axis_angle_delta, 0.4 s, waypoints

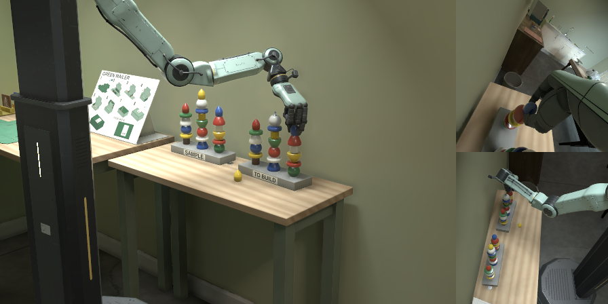R 545 -468 207, 1 0 -100, -39 -92 0, 13, tips 18 34 148, 21 77 149, 8 54 76, -13 51 68. Camera -1238 -1545 738, 76 59 -28, 61 -79 0

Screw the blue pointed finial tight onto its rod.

position: 0.1 0.0 0.1; rotation: 0.05 0.04 -1.00 7.5; gripper: 0.0; thumb: 0.5 2.4 -0.8; index: 0.4 -2.3 -0.8; middle: 0.0 0.0 0.0; ring: 0.0 0.0 0.0
